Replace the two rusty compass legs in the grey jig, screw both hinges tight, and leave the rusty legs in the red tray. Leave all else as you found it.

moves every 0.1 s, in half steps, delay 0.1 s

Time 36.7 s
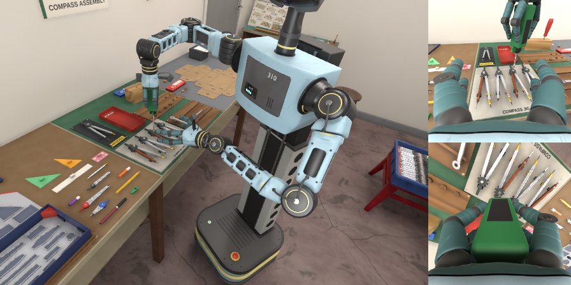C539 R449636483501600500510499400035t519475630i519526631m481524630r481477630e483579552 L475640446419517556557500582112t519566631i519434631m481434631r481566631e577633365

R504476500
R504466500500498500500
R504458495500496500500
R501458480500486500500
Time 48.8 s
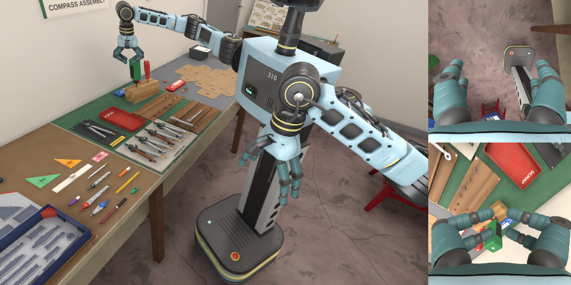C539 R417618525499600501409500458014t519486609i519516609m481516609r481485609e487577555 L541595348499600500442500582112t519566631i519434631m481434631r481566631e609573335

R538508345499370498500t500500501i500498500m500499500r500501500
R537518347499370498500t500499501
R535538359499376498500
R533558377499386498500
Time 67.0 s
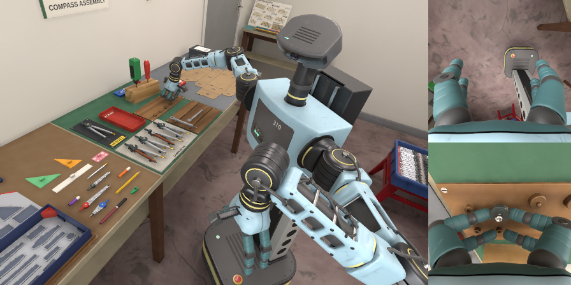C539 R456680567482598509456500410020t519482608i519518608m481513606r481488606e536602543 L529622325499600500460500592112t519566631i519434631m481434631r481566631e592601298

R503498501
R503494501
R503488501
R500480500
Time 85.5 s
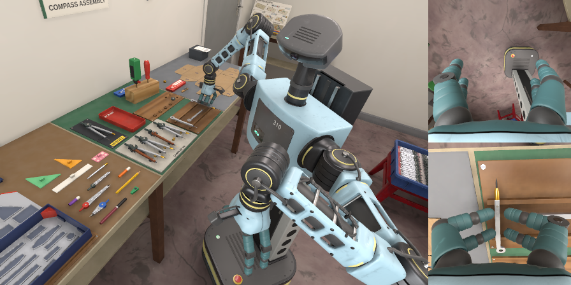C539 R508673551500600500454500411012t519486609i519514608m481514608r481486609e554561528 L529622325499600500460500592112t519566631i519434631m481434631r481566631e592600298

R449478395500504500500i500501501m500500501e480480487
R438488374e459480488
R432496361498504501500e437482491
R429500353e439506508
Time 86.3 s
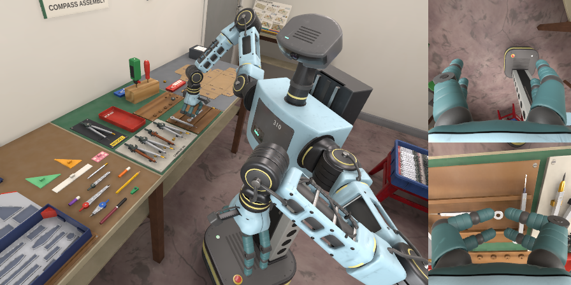C539 R488670510501600501451501413013t519486609i519514609m481514609r481486609e536562529 L529622325499600500460500592112t519566631i519434631m481434631r481566631e593600298

R425500351497504502500
R430500355497504502500
R436500363e391612511
R445504385497504502500e405618504
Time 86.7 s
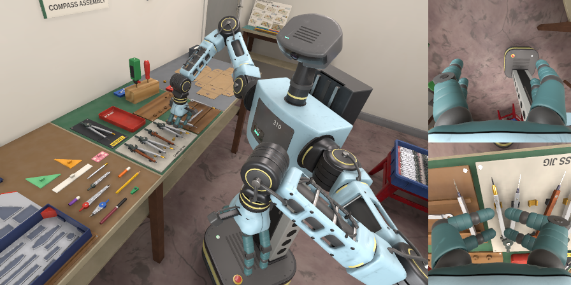C539 R476670485501600501449502414013t519486609i519514609m481514609r481486609e517576532 L529622325499600500460500592112t519566631i519434631m481434631r481566631e593600298

R455508412e425596494
R470510443497506502500e449560488
R482510469e468530487
R493508485
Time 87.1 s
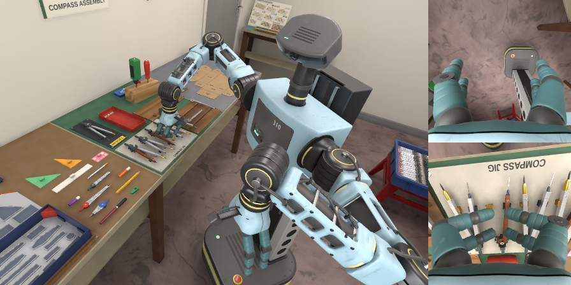C539 R469671471501600501448501415013t519486609i519514609m481514609r481486609e507588530 L529622325499600500460500592112t519566631i519434631m481434631r481566631e593600298

hold
hold
hold
hold
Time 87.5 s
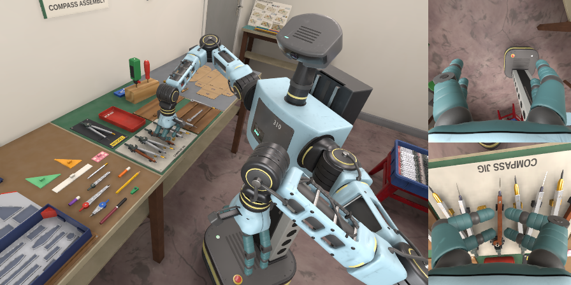C539 R468672470500600500447500415013t519486609i519514609m481514609r481486609e506589530 L529622325499600500460500592112t519566631i519434631m481434631r481566631e593600298

R503506501
R503514498
R504522500
R502524499
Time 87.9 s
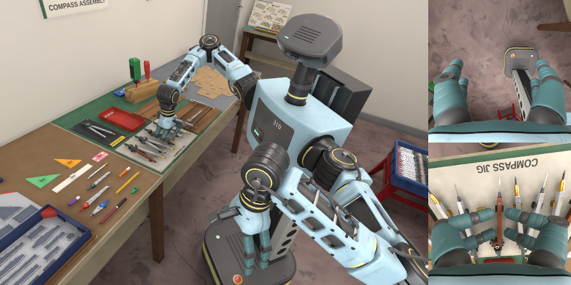C539 R468674469500600500447500415013t519486609i519514609m481514609r481486609e505589529 L529622325499600500460500592112t519566631i519434631m481434631r481566631e593600298

R503522501
R501520502
R501516502
R501512502
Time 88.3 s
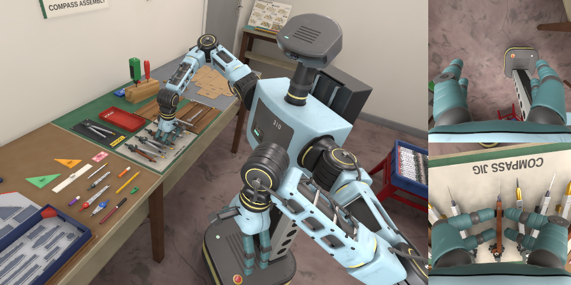C539 R468678469500600500447500415013t519486609i519514609m481514609r481486609e504589528 L529622325499600500460500592112t519566631i519434631m481434631r481566631e593600298

R503506501
hold
R503500501
hold
hold
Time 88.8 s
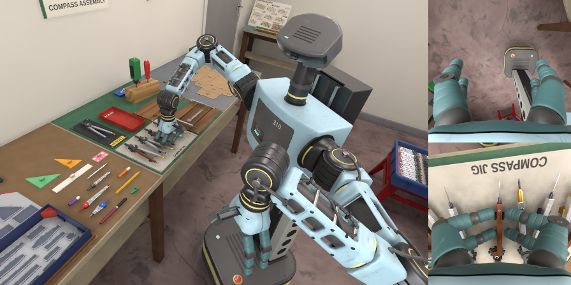C539 R468679469500600500447500415013t519486609i519514609m481514609r481486609e503589528 L529622325499600500460500592112t519566631i519434631m481434631r481566631e593600298

Rt500505501i500495500m500495500r500505501
hold
Rt500505500i500495500m500495500r500505500
Rt500506500i500495500m500495500r500500499
Rt500501499i500499499m500498499r500502499
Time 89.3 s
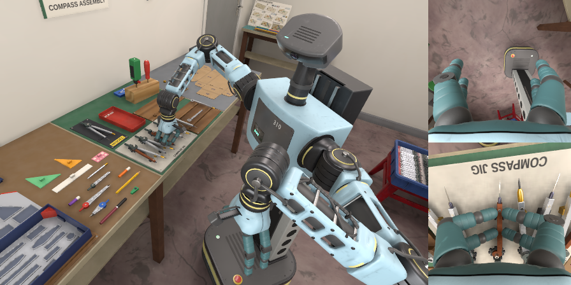C539 R468679469500600500447500415003t519491610i519510610m481510610r481490610e503589528 L529622325499600500460500592112t519566631i519434631m481434631r481566631e593600298

Rt500502498i500497497m500496497r500504497
Rt500503497i500494495m500494495r500507496
Rt500503497i500495496m500495495
Rt500501499i500497498m500497497r500504498
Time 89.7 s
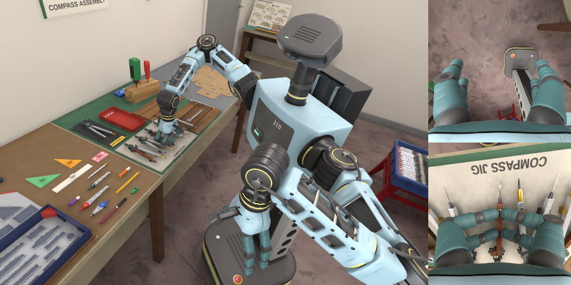C539 R468678469500600500447500415000t519493608i519508607m481508608r481492608e504589528 L529622325499600500460500592112t519566631i519434631m481434631r481566631e593600298

Rm500499499
Rt500501500m500498499
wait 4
R501500502
hold
R501496502
R500492500r500503498
R502486499t500502499i500497499m500496498r500504498
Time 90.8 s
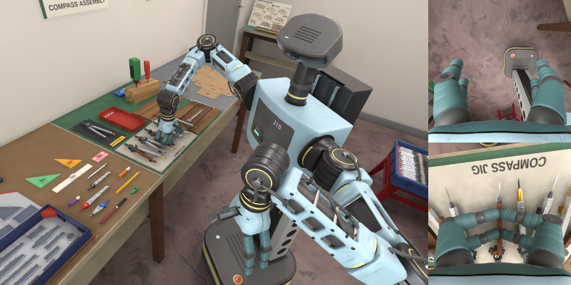C539 R468678469500600500447500415000t519493608i519508607m481508608r481492608e504589528 L529622325499600500460500592112t519566631i519434631m481434631r481566631e593600298

R502478499i500496499r500505498
R503474501t500503498i500496498m500495497r500506497
R503472501
R503474501t500503498
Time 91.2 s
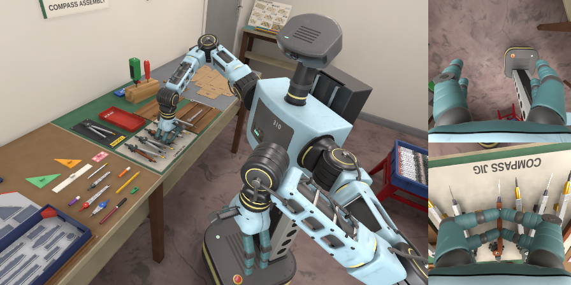C539 R468675469500600500447500415000t519493608i519507608m481508609r481493609e505589529 L529622325499600500460500592112t519566631i519434631m481434631r481566631e593600298

R503480501
hold
R501494502
hold
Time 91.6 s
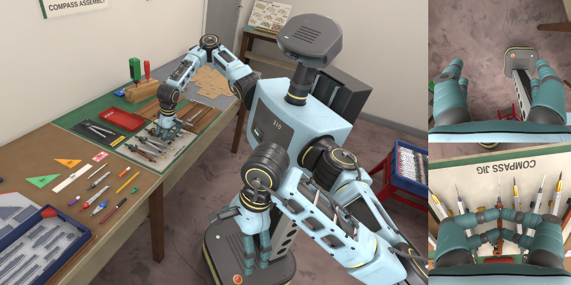C539 R468672469500600500447500415000t519493608i519507608m481508609r481493609e506589530 L529622325499600500460500592112t519566631i519434631m481434631r481566631e593600298

R501498502
hold
R501498502
R493494507
R483488514t500502499i500497498r500504497
R462478529501498502500
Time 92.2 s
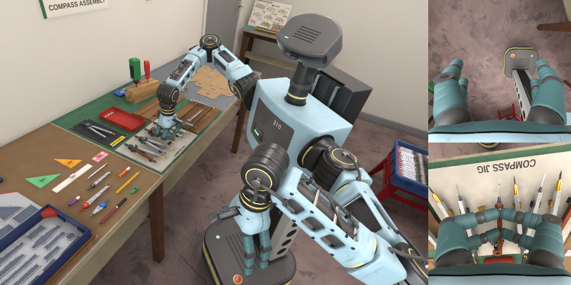C539 R467671470500600500447500415000t519493608i519507608m481508609r481493609e506589530 L529622325499600500460500592112t519566631i519434631m481434631r481566631e593600298

R440468543501496502500
R413458561501494502500m500496497
R393452574500494500500
R379456582500494500500
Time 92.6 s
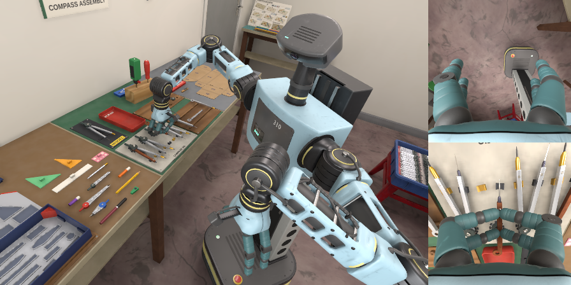C539 R456666477500600500449500414000t519493608i519507608m481508609r481492609e507589530 L529622325499600500460500592112t519566631i519434631m481434631r481566631e593600298

R373464587501494502500
R371478588501494502500
R373490584502494503500
R385510576502494503500
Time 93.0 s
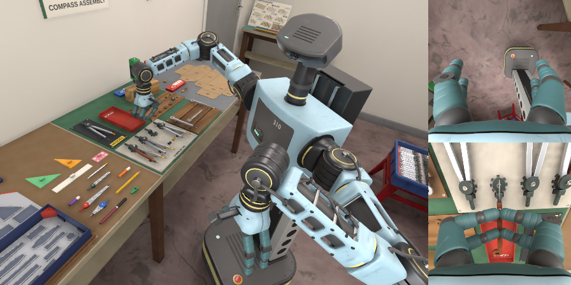C539 R435661492501600499452500412000t519493608i519507608m481508609r481492609e500584523 L529622325499600500460500592112t519566631i519434631m481434631r481566631e593600298

R401528564502494503500
R426544548
R450552532
R471546518
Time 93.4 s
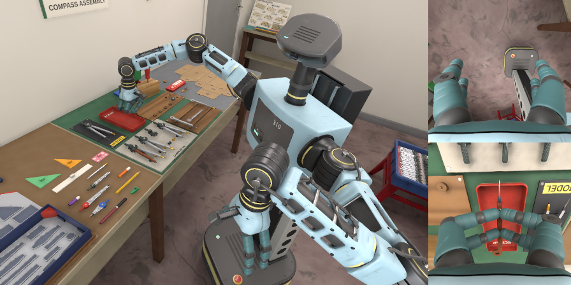C539 R419665502501600500454500411000t519493608i519507608m481508609r481492609e490588513 L529622325499600500460500592112t519566631i519434631m481434631r481566631e593600298

R489534509
hold
R501506502
hold
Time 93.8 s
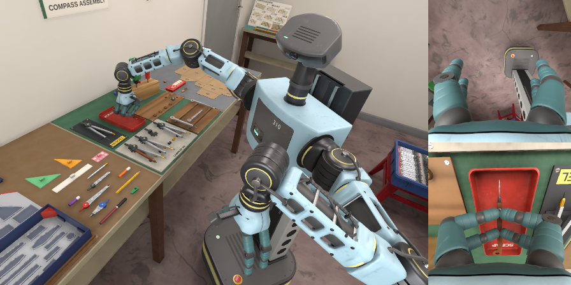C539 R416671504500600500455500411000t519493608i519507608m481508609r481492609e488590512 L529622325499600500460500592112t519566631i519434631m481434631r481566631e593600298

hold
hold
R501506502500498500500
R501512502500496500500
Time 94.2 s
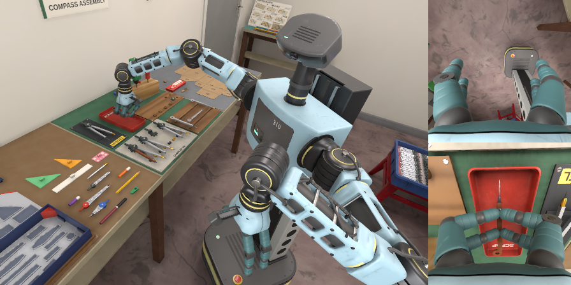C539 R416671504500600500455500411000t519493608i519507608m481508609r481492609e488591512 L529622325499600500460500592112t519566631i519434631m481434631r481566631e593600298

R501520502
R501526502
R501528502
R503526501
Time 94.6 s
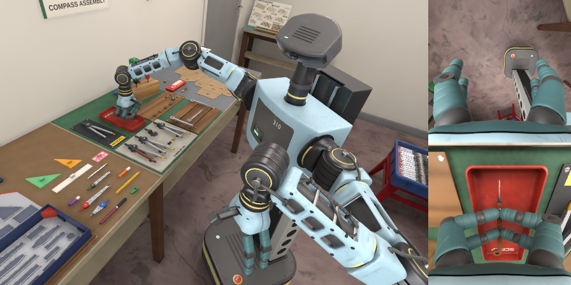C539 R416676504500600500456500410000t519493608i519507608m481508609r481492609e487593511 L529622325499600500460500592112t519566631i519434631m481434631r481566631e593600298

R502522499
R502518499
R502512499
R503508501e493496485
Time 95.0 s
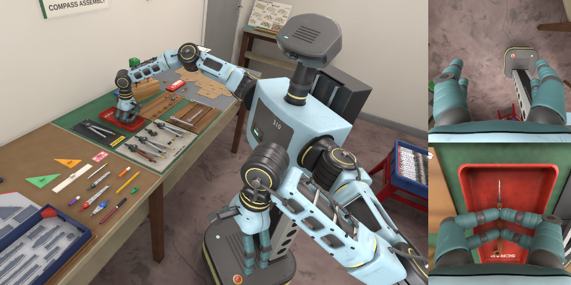C539 R416679504500600500456500410000t519493608i519507608m481508609r481492609e486594509 L529622325499600500460500592112t519566631i519434631m481434631r481566631e593600298

hold
hold
Rt500501499i500498499
hold
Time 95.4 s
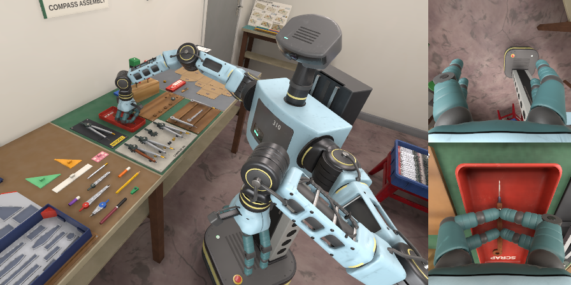C539 R416680504500600500456500410000t519493608i519507608m481508608r481492609e486593508 L529622325499600500460500592112t519566631i519434631m481434631r481566631e593600298

hold
Rt500501500i500499500m500498499r500502498
Rt500501500i500501500m500500501r500500501
Rt500498500i500502500m500502500r500498500
Rt500495500i500505500m500505500r500495500
Rt500493500i500506500m500507500r500493500
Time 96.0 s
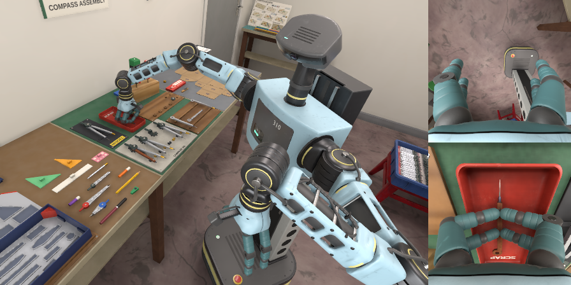C539 R416680504500600500456500410002t519491609i519509608m481509609r481491609e486593508 L529622325499600500460500592112t519566631i519434631m481434631r481566631e593600298

Rm500505500r500495500
Rt500496500
hold
R502496499t500498501i500501501
R502492499
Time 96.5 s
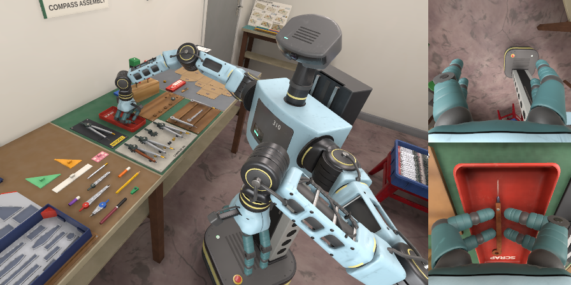C539 R416680504500600500456500410013t519485608i519514608m481514609r481486609e486593508 L529622325499600500460500592112t519566631i519434631m481434631r481566631e593600298

R502482499
R503470501t500501500
R506460501500498500500
R508456502500496500500
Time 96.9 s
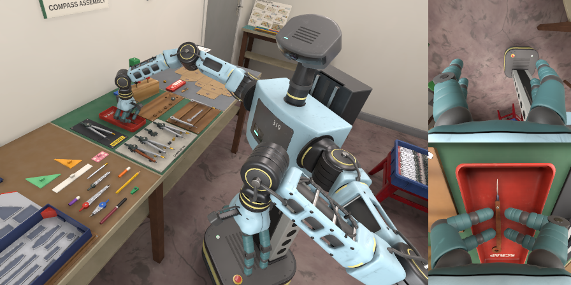C539 R416677504500600500456500410014t519485609i519514609m481514609r481486609e487591509 L529622325499600500460500592112t519566631i519434631m481434631r481566631e593600298

R519456507500488500500
R539464516500478500500
R568476528500462500500
R598486542500448500500e585492595
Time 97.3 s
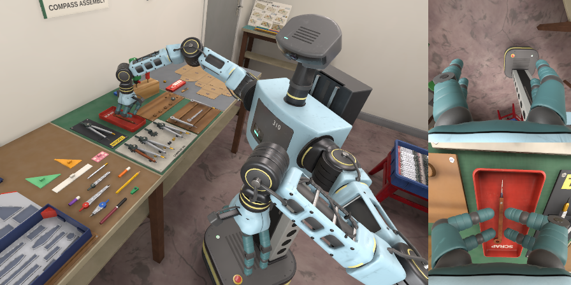C539 R419670506500600500464500407013t519485609i519514609m481514609r481486609e492587516 L529622325499600500460500592112t519566631i519434631m481434631r481566631e593600298

R612494545500442500500e603524608
R605498537499446498500e598542594
R590504525501452497500e578524562
R581504522501458497500e560476530
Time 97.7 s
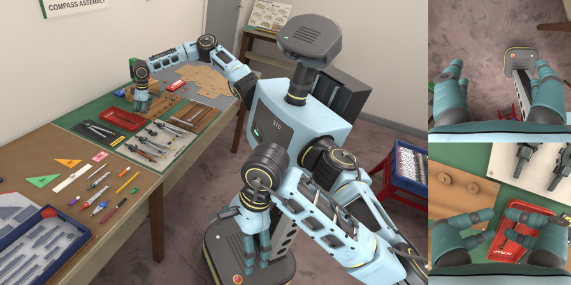C539 R436669513499600500494499400013t519485609i519514609m481514609r481486609e509592532 L529622325499600500460500592112t519566631i519434631m481434631r481566631e593600298

R593502530503454498500
R621498548502446499500
R644496562501436497500
R658496567501430497500
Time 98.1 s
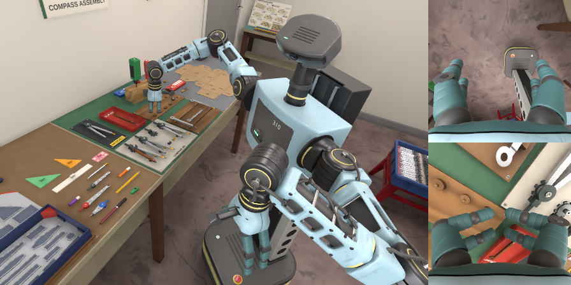C539 R451670518499600501523501403013t519485609i519514609m481514609r481486609e521577534 L528622325500600500460500592112t519566631i519434631m481434631r481566631e593600298

R660498568501428497500
R659500566501428497500e613438487
R652500562501428497500e611452484
R642500558501428497500e607464481
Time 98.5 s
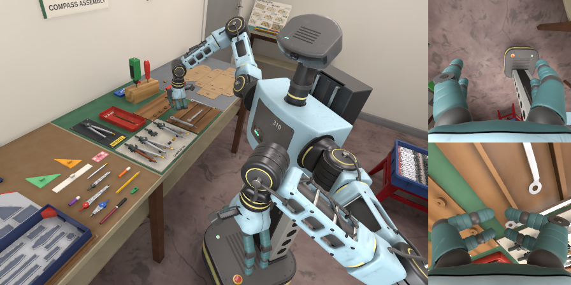C539 R478670529499600500560501420013t519485609i519514609m481514609r481486609e540566532 L529622325499600500460500592112t519566631i519434631m481434631r481566631e593600298

R621502548501436497500
R596508538501448497500
R565512527501464497500
R537512517501478497500
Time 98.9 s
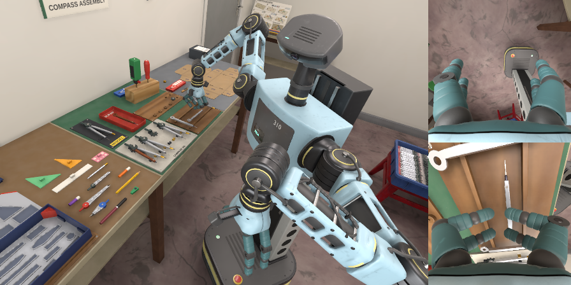C539 R497671536499600500585501447013t519485609i519514609m481514609r481486609e554564530 L529622325499600500460500592112t519566631i519434631m481434631r481566631e592600298

R517508508
hold
hold
hold
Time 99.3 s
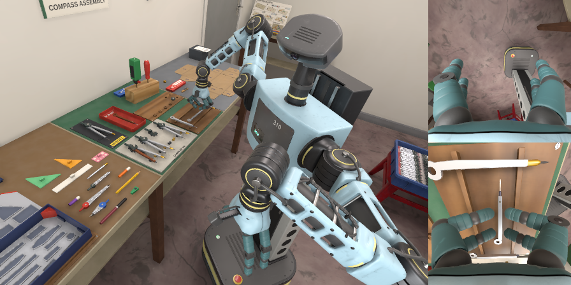C539 R500672538500600500588500453013t519485609i519514609m481514609r481486609e554564530 L529622325499600500460500592112t519566631i519434631m481434631r481566631e592600298

R501498502t500494500i500506500m500506500r500494500
R498500501t500485504i500515504m500515504r500485504
R493500500501500502500t500475516i500525516m500525516r500474516
R488500500i500521515
R483498499t500488509
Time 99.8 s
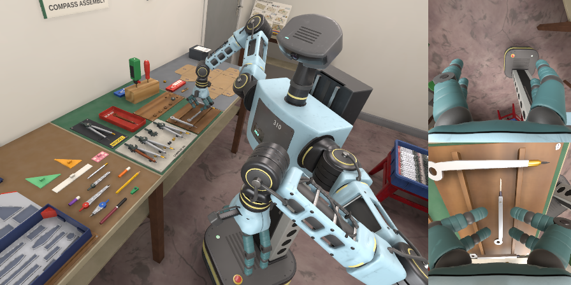C539 R499672538500600500588500453048t518467620i519531618m481531618r481469618e554564531 L529622325499600500460500592112t519566631i519434631m481434631r481566631e592600298

R480498499501498502500
R477500498502498503500i500502501
R473500498
R473500498500498504500
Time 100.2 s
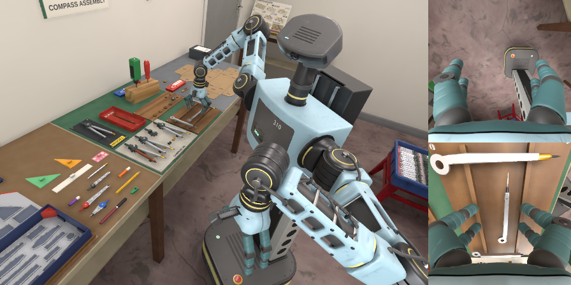C539 R495672538499600501588501453064t519460624i519540625m481540625r481459625e551565532 L529622325499600500460500592112t519566631i519434631m481434631r481566631e593600298

R475498497
R480498499
R483498499501498502500
R490500499
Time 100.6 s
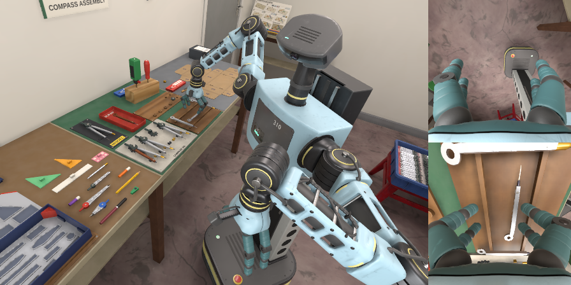C539 R491672537498600501589503454064t519460624i519540625m481540625r481459625e549567533 L529622325499600500460500592112t519566631i519434631m481434631r481566631e593600298

R493500500501500502500
R497502499
R500506500
R502510499
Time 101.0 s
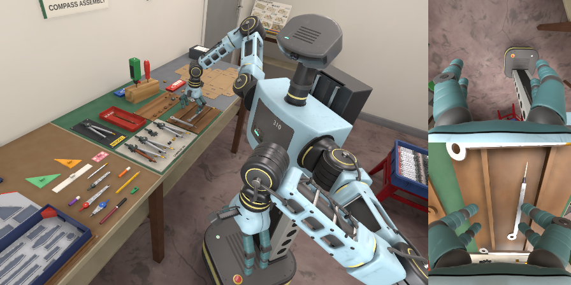C539 R489672537497600501589503454064t519460624i519540625m481540625r481459625e548567533 L529622325499600500460500592112t519566631i519434631m481434631r481566631e592600298

R503512501
R503512501
R503510501
R503508501
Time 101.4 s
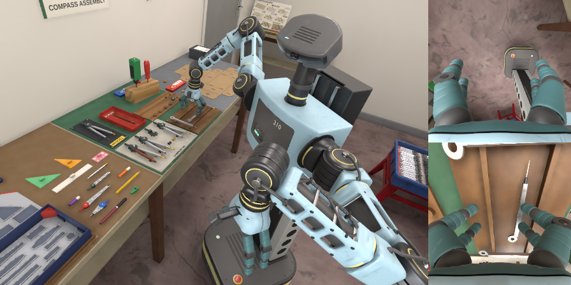C539 R489674537497600501589503454064t519460624i519540625m481540625r481459625e547568534 L529622325499600500460500592112t519566631i519434631m481434631r481566631e592600298

hold
R501504502
hold
R498504501i500501500m500501500
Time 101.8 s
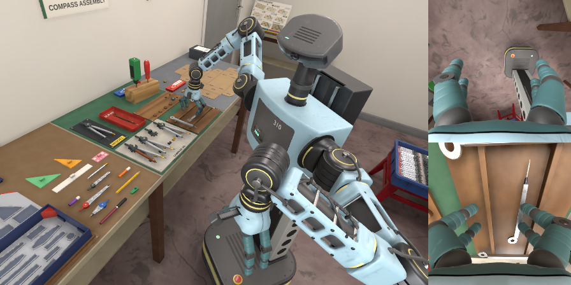C539 R490675537497600501589503454064t519460624i519540625m481540625r481459625e547568534 L529622325499600500460500592112t519566631i519434631m481434631r481566631e593600298

hold
R497504502
R498502504
R495502503
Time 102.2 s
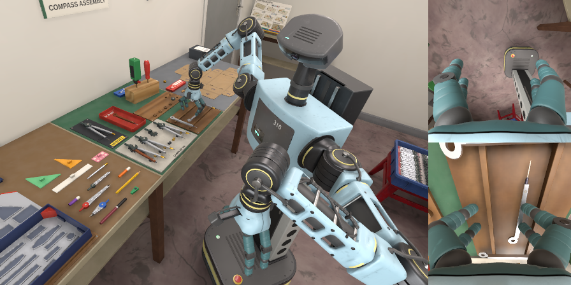C539 R489675537497600501589503454065t519460624i519541624m481541624r481459625e547568534 L529622325499600500460500592112t519566631i519434631m481434631r481566631e593600298

R493502504
R493502504i500499501m500499501
R494502506
R494502506i500498501m500498501
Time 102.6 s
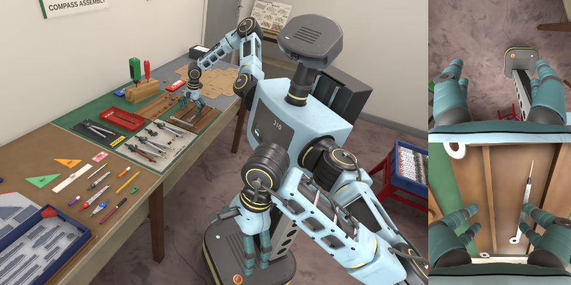C539 R488675538497600501589503454066t519460624i519542625m481542625r481459625e546569534 L529622325499600500460500592112t519566631i519434631m481434631r481566631e592600298

hold
R495504503i500497500m500497500
Ri500497500m500496500
hold
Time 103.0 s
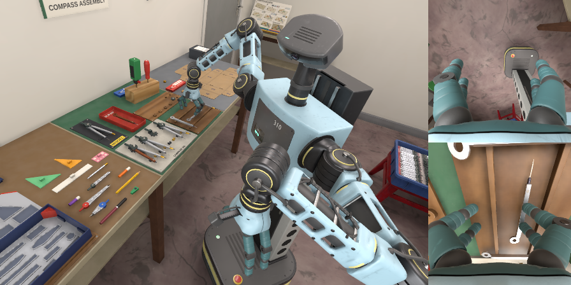C539 R487675538498600501589503454066t519460624i519542625m481542625r481459625e546569535 L529622325499600500460500592112t519566631i519434631m481434631r481566631e592600298

Ri500497500
hold
Ri500497500m500497500
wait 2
R501498502
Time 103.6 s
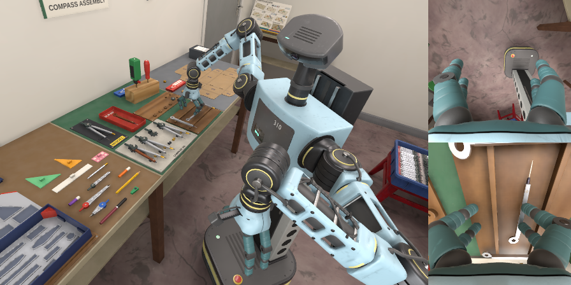C539 R487675538498600501589503454065t519460624i519541624m481540624r481459625e546569535 L529622325499600500460500592112t519566631i519434631m481434631r481566631e592600298

R503494501
R503488501
R504484500
R503486498i500501500m500501500
Rm500502500
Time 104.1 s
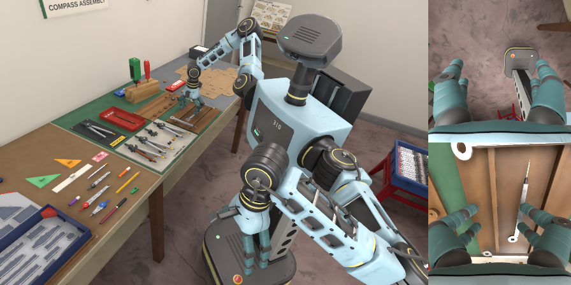C539 R487673538497600501589503454063t519460624i519539625m481539625r481459625e547568534 L529622325499600500460500592112t519566631i519434631m481434631r481566631e592600298

Ri500502500
hold
hold
R503498501498502497500t500511489i500487486m500487486r500514486
R506498501497504495500t500514486
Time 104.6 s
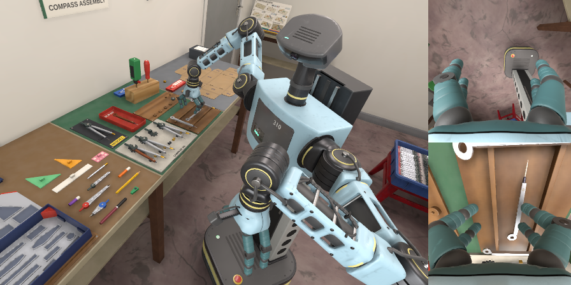C539 R487673538497600501589503454064t519460624i519540624m481540624r481459625e547568534 L529622325499600500460500592112t519566631i519434631m481434631r481566631e592600298

R508498502i500488488m500488488r500512488
R511500502498502497500t500508493i500492492m500492492r500508492
R517500501t500509497i500492496m500492496r500508496
R519500500t500510499i500491498m500491498r500509498
